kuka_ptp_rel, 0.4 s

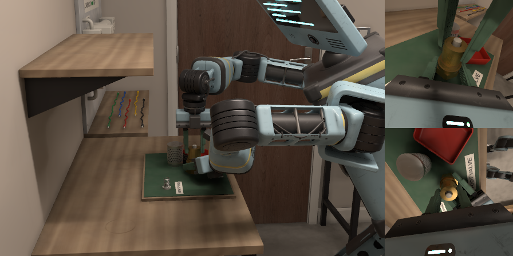R joints 129 5 -94 78 -81 89 149, 521 31 936, 0 0 -100, -97 -24 0, 37. L joints -49 146 50 125 -14 -44 -66, 521 32 884, 68 -63 -38, -68 -73 0, 49. Torso joints 365. Base. Camera 248 1393 1423, 19 -94 -29, -98 -20 0

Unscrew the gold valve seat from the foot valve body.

R: PTP_REL {A1 -1.01, A2 -0.01, A3 1.44, A4 -0.02, A5 -1.29, A6 1.26, A7 -45.55}
R: GRIP(0.3)
L: GRIP(39.5)
